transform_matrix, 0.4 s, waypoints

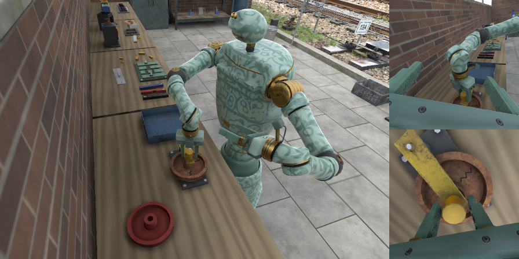R 459 127 107, 0 0 -100, -82 57 0, 47. L 419 323 363, 24 -97 -7, -90 -20 -40, 110. Base. Camera 855 754 842, -43 -65 -63, -85 53 4
right matrix: -0.574 -0.819 -0.004 0.459 -0.819 0.574 -0.004 0.127 0.006 0.001 -1.000 0.107; gripper: 0.047
left matrix: -0.369 -0.897 0.245 0.419 -0.160 -0.198 -0.967 0.323 0.916 -0.396 -0.070 0.363; gripper: 0.110
base: 0.000 0.000 0.000

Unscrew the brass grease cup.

right matrix: -0.581 -0.814 -0.001 0.458 -0.814 0.581 -0.008 0.127 0.007 -0.003 -1.000 0.106
